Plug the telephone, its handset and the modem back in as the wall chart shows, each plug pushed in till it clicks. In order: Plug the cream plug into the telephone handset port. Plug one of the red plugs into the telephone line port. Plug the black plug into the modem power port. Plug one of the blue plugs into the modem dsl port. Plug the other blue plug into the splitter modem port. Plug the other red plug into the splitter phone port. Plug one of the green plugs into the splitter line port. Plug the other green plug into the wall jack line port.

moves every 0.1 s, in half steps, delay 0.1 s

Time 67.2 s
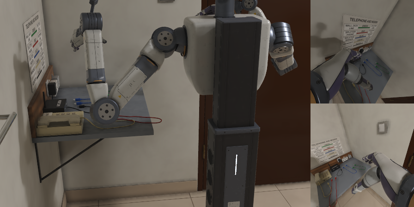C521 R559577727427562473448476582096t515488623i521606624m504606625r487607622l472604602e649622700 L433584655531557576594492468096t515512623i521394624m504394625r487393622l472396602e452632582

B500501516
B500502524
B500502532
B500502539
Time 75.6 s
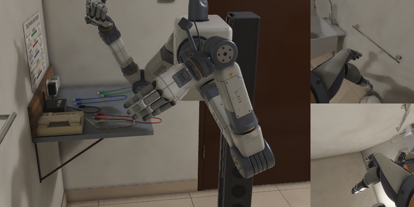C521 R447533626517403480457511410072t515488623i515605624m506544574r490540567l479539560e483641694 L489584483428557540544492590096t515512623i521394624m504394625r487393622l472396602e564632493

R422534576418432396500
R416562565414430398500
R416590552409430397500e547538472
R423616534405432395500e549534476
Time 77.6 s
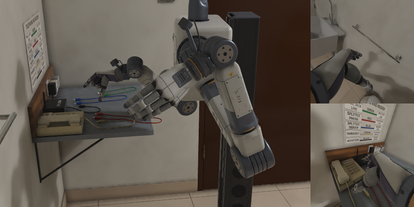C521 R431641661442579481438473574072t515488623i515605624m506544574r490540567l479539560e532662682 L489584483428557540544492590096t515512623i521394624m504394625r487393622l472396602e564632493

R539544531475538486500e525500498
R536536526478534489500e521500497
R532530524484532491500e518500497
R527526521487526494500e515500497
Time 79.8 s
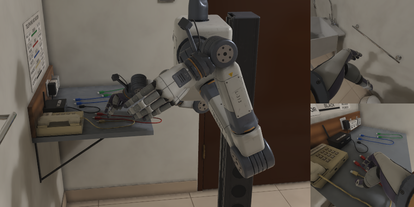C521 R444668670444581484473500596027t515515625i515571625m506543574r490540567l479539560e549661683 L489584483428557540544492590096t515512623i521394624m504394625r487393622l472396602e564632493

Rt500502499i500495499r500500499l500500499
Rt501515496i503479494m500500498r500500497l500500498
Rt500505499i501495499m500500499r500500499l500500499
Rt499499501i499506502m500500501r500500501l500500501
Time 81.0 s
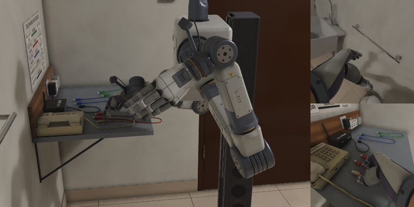C521 R442670670444581485474500597015t515525624i515567625m506544575r490540566l479539560e548661682 L489584483428557540544492590096t515512623i521394624m504394625r487393622l472396602e564632493

R491508498
R493510499
R494510498
R496510499
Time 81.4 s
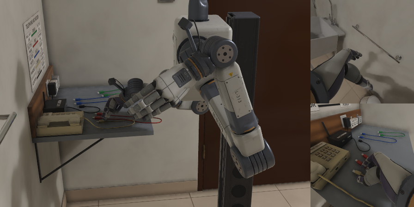C521 R440672669444581485474500596015t515525624i515567625m506544575r490540566l479539560e547661681 L489584483428557540544492590096t515512623i521394624m504394625r487393622l472396602e564632493

R496510499
R494510500
R493512499
R496510499e498498506
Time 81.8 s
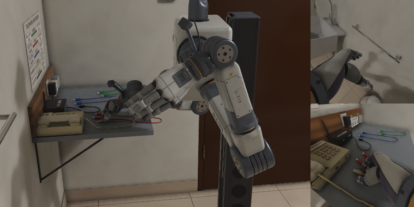C521 R439674669444581485474500597015t515525624i515567625m506544575r490540566l479539560e547662681 L489584483428557540544492590096t515512623i521394624m504394625r487393622l472396602e564632493

R498508499
R500506500
R500508500
hold
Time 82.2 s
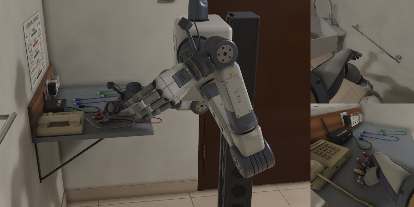C521 R438676669444581485474500597015t515525624i515567625m506544575r490540566l479539560e547661681 L489584483428557540544492590096t515512623i521394624m504394625r487393622l472396602e564632493

R500506500
R500506500
R500500500
hold
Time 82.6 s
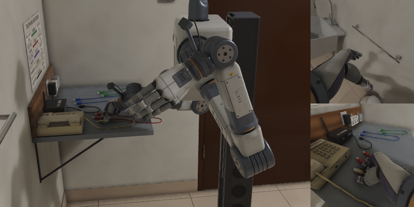C521 R439677669443581485474500597015t516526624i515567625m506544575r490540566l479539560e547661681 L489584483428557540544492590096t515512623i521394624m504394625r487393622l472396602e564632493

hold
hold
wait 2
R500502500t500503500i500496500
R500502500500500503500t500505500i500495500
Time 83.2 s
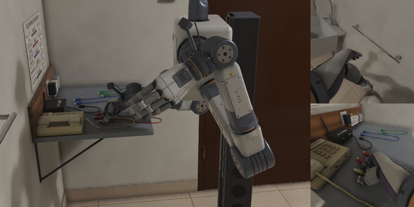C521 R439677669444581485474500597015t515526624i515567625m506544575r490540566l479539560e547661681 L489584483428557540544492590096t515512623i521394624m504394625r487393622l472396602e564632493

Ri500495500
Rt499504500i500494500
Rt499504500i500494500
Rt499504500i501494500
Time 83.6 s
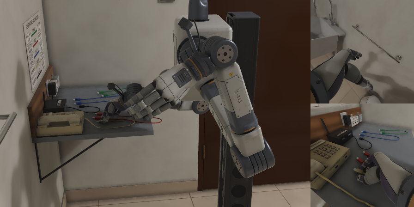C521 R439677669443580485474500597007t516530624i515560626m506543575r490540566l479539560e548661681 L489584483428557540544492590096t515512623i521394624m504394625r487393622l472396602e564632493

Rt499505500i501494500
R500490500t499503499i500496499
R500470500500502500500t500507498i501493497m500500498r500501498l500500499
R491464489500508500500t501510497i502490496m500500497r500500497l501500497e468508486
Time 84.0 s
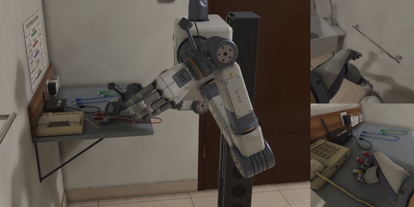C521 R439676669443581485474500597004t515532625i516557627m506543575r490540566l479539560e548661681 L489584483428557540544492590096t515512623i521394624m504394625r487393622l472396602e564632493

R477478472500516500500t501507498i501494498m500500497r500500497e440512475
R463498460500520500500t501506498i501495498m500500497r500500497l501500497e427510475
R456508462500518500500t501505498m500500497r500500497e425506480
R460512473500512500500m500500497l500501498e433500498
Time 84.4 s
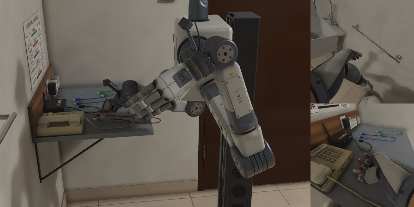C521 R435672665441580490483500599003t515532624i516557626m506544571r490540563l479539556e538663677 L489584483428557540543492590096t515512623i521394624m504394625r487393622l472396602e564632493

R464510487t501505499m500500497r500501498e443496517
R474506496e461494522
Re480496512
R498500499498500499500
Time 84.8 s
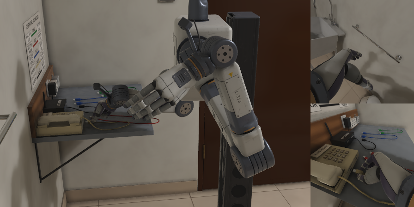C521 R427674661441580494488499599004t516532624i516557625m506544568r491541560l479540554e526663679 L489584483428557540544492590096t515512623i521394624m504394625r487393622l472396602e564632493

hold
hold
R495500503t501507498r499501499
R490500505t501508498i500493498m500500498l500501499
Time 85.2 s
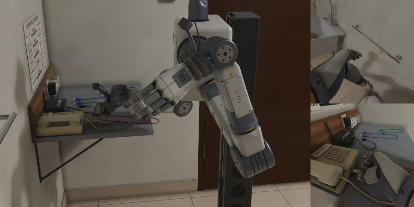C521 R427674661441581493488500599004t516532624i516557625m506544567r491541560l479540554e526663679 L489584483428557540544492590096t515512623i521394624m504394625r487393622l472396602e564632493

R492500503i501493498r500501498l500501498
R494500500m500501498r500501498
R493498499m500501498r500501498
R493498499
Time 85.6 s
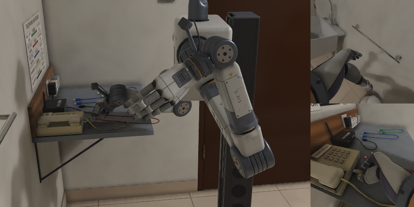C521 R426674662441581493488500599004t516532624i516557626m506544565r490542558l479541553e525663679 L489584483428557540544492590096t515512623i521394624m504394625r487393622l472396602e564632493

R494500498
R494502498
R494500498
R494500498t502508498i501492497l500501499
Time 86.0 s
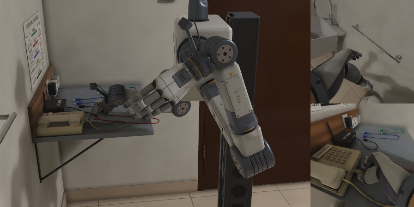C521 R424674661441581493488500599004t515532624i516557626m506545564r490543557l479541552e524663679 L489584483428557540544492590096t515512623i521394624m504394625r487393622l472396602e564632493

R491500498t503510497i501490496m500500499r500500499
R488502498t503512497i502488496
Rt503513496i502487496r500501499
Rt503515495i503486495
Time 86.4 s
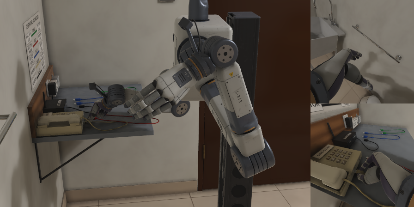C521 R423674661441581493488500599003t516533624i516557625m506545563r490542557l478542551e523662678 L489583483428557540544492590096t515512623i521394624m504394625r487393622l472396602e564632493

Rt503516495i503483494
Ri503483493
hold
R495500496500502500500t504522492i504477490
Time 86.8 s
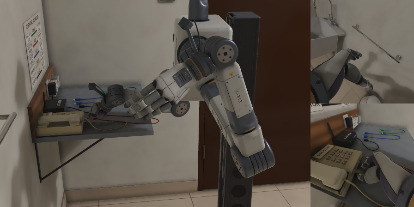C521 R423674661441581493488500599003t516533624i517557626m506545563r490543556l478542551e523662678 L489583483428557540544492590096t515512623i521394624m504394625r487393622l472396602e564632493

R492502494500506500500t504524491i504476489
R490502494500508500500
R487502494500510500500
R485502493500510500500
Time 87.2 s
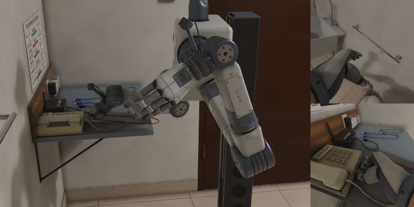C521 R423674661441581495492500600002t516534624i516557625m506545563r490543556l478542551e521663676 L489583483428557540544492590096t515512623i521394624m504394625r487393622l472396602e564632493

R482504493
R481504494
R483504496
hold
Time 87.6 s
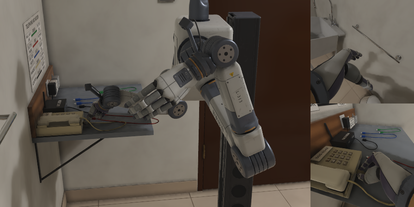C521 R421674660441581498497500600002t515534624i516557626m506545563r490543556l478542551e519663673 L490583483428557540544492590096t515512623i521394624m504394625r487393622l472396602e564632493

hold
hold
R494502500500494500500t507523491
R500500506500488500500e511498528
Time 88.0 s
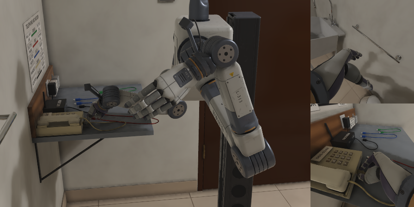C521 R421674660441581498496500600002t514534624i516557626m506545563r490543556l478542551e518663673 L490583483428557540544492590096t515512623i521394624m504394625r487393622l472396602e564632493

R503500505
R505500504t504518493i503482492
Rt501507498i501494498
Rt499499500i500501500
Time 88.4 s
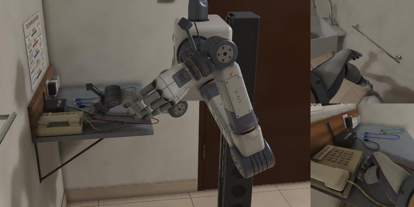C521 R421674661441581495491500600003t516533624i516556625m506545563r490543556l478542551e520662676 L489584483428557540543492590096t515512623i521394624m504394625r487393622l472396602e564632493

Rt499498500i500504500
R502500501500498500500t499496500i499505500
Rt499493500i499511500m500498503r500498503l500498503
Ri499508500m500499503r500499503l500499503
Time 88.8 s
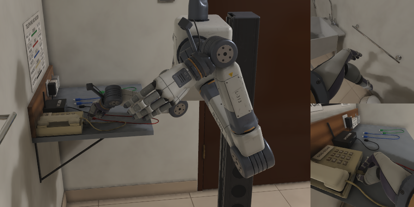C521 R421674661441581495491500600009t516529624i516561625m506545563r490543556l478542551e520662677 L489584483428557540544492590096t515512623i521394624m504394625r487393622l472396602e564632493

Rt500498500m500499507r500498506l500499504
R503496500m500500506r500499504
R515478505500502500500t500501500m500500504
R525462511500506500500m500500502r500500502l500500502
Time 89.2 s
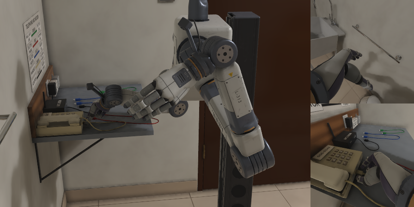C521 R422673661441581495490500600016t515525624i515568625m507543571r490541562l478540556e521662677 L489584483428557540544492590096t515512623i521394624m504394625r487393622l472396602e564632493

R527466523500518503500m500500502r500500502
R524484531500530503500m500500502r500500502
R522496539500538500500m500500502r500500502l501500501e494502482
R519500540500540500500r500499502l501499502e491500482
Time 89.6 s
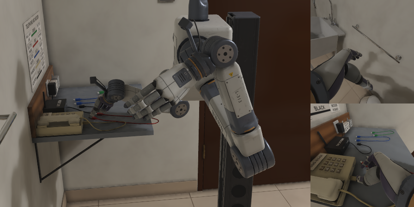C521 R427668666440580503505500600015t515526624i515568625m507543573r490541564l478540558e522663675 L489584483428557540544492590096t515512623i521394624m504394625r487393622l472396602e564632493

R517502541500538500500l500499501e492500485
R517502536502532501500l500499501
R514500527502524501500
R510500519500518500500
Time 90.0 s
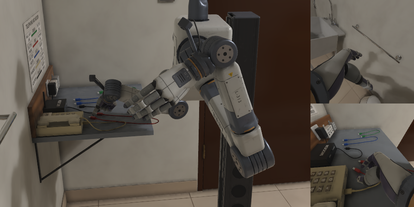C521 R431668675442580518529500596015t515526624i515568625m507543573r490540566l478539559e521663672 L489584483428557540544492590096t515512623i521394624m504394625r487393622l472396602e564632493

R504500511500510500500
hold
hold
hold
R493518505
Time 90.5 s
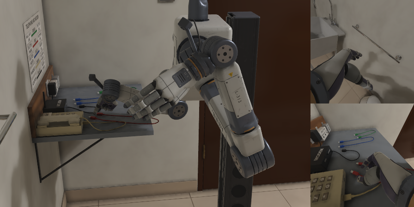C521 R432668677443580521535500594015t515526624i515568625m507543573r490540566l478539559e520663671 L489584483428557540544492590096t515512623i521394624m504394625r487393622l472396602e564632493

R487534510
R482538511
R484530510t500501500i500499500
R485524508t501505499i501494499r500501499l501500499
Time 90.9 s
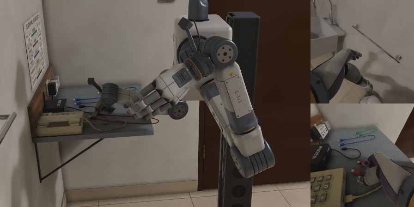C521 R430673678444580521535500594015t515526624i515568625m507543573r490540566l478539559e521663671 L489584483428557540544492590096t515512623i521394624m504394625r487393622l472396602e564632493

R488520505t500501500i500499500r500501500l501500500
R492510503t500504499i500496499r500500499
R496504502498500499500t500499500i500501500r500500501
Rt499499500
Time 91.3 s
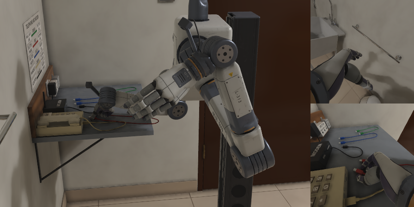C521 R427677680443580521535500594011t516528624i515565625m507543574r490540566l479539559e520663671 L489584483428557540544492590096t515512623i521394624m504394625r487393622l472396602e564632493

Rt499502501i500497501
Ri499497501
Rt499504500i500495500
Rt500506500i501493500
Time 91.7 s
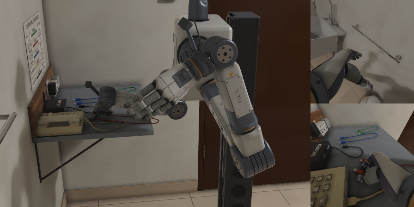C521 R427677680444580521535500594009t516530625i515563626m507543574r490540566l479539559e520663671 L489584483428557540544492590096t515512623i521394624m504394625r487393622l472396602e564632493

Ri501493500
Rt499505500
Rt500504498i501495498r500500499
Rt500508497i501491496m500501498r500500497l500500498
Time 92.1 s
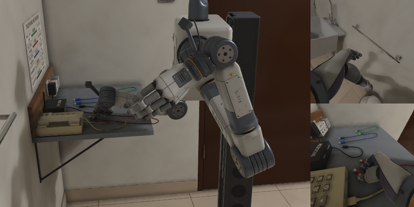C521 R427677680444580521535500594003t516533625i516559627m507543574r490540567l479539559e520663671 L489584483428557540544492590096t515512623i521394624m504394625r487393622l472396602e564632493

Rt500512496i502487495m500500497
Rt500511496i502490496m500500497r500500497l501500497
R502502501t500512496i502489496m500500497r500500497
Rt500510497i501491497m500500497l501500497
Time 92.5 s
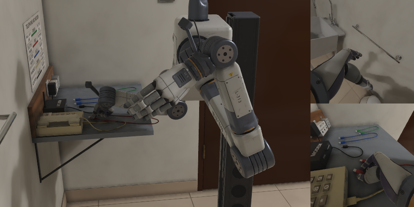C521 R427677680444580521535500594003t516533624i516557625m507543571r491540563l479539557e520663671 L489584483428557540543492590096t515512623i521394624m504394625r487393622l472396602e564632493

Rt500508498i501492498m500500497r499500497
Rt500509497i502491497m500500497l500500498
R501488498500496500500t500512496i502489496m500500497r500500497l500500498
R501462498500490500500t500510497i501491497m500500497e497498519
